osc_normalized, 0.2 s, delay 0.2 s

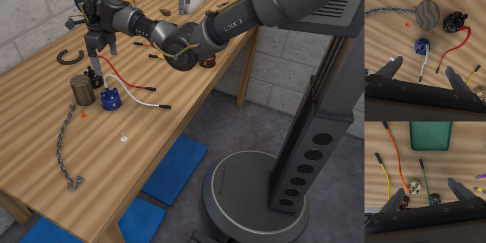R 491 -397 168, 0 0 -100, 0 -100 0, 110. L 637 109 184, 0 0 -100, 0 -100 0, 110. Base. Camera 195 810 725, 17 -67 -73, -97 -25 0

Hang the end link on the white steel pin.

[0.000, 0.000, 0.000, 0.000, 0.000, 0.000, -1.00, 0.000, 0.000, 0.000, 0.000, 0.000, 0.000, -1.00, 0.000, 0.000, 0.000]
